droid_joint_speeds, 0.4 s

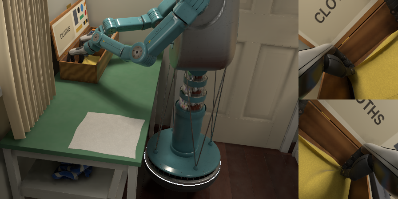R joints 43 8 -44 68 -4 -52 47, 632 -89 769, 20 1 -98, 98 2 21, 0, tips 16 32 124, 21 47 124, 5 46 125. L joints 41 9 -45 71 -7 -55 50, 625 96 770, 21 1 -98, -98 -2 -21, 0, tips 15 -38 125, 22 -51 126, 5 -51 125. Torso joints 299. Base. Camera 94 1509 1493, 8 -85 -52, -99 -14 7

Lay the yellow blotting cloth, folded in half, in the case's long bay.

[0.00, 0.00, 0.00, 0.00, 0.00, 0.00, 0.00, 0.88, -0.002, -0.033, 0.009, 0.003, 0.057, 0.010, -0.001, 0.042, 0.002, 0.00, 0.00, 0.00, 0.00, 0.00, 0.00, 0.00, 0.87, -0.004, 0.063, 0.014, 0.002, -0.058, 0.010, 0.000, -0.039, 0.004, 0.000, 0.000, 0.000, 0.000]
